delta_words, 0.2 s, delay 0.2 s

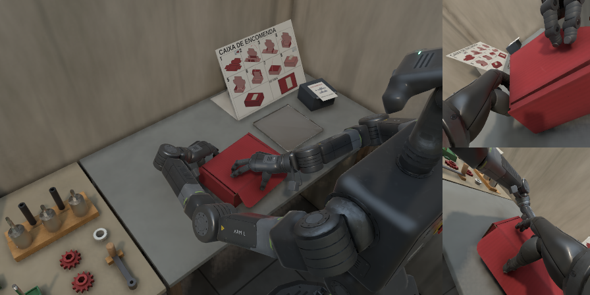R 89 915 760, -37 92 11, -88 -39 27, 92, tips 14 -5 125, 24 102 126, 6 102 125, -10 40 66, -22 39 60. L -34 969 883, 31 92 23, -65 38 -66, 18, tips 15 -30 124, 24 -64 125, 6 -63 126, -10 -41 66, -21 -39 60. Base. Camera 1838, 0 71 71, 100 0 0

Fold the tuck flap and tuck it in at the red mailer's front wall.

R left 4 up 3 away 9 tipaway 2 tipleft 5 close 34t502525502i499488502m500486501r500500496l500500497 L down 1 away 1 tipaway 0 open 1t500500500i501499500m500500500r500500500l500500500 B500500500
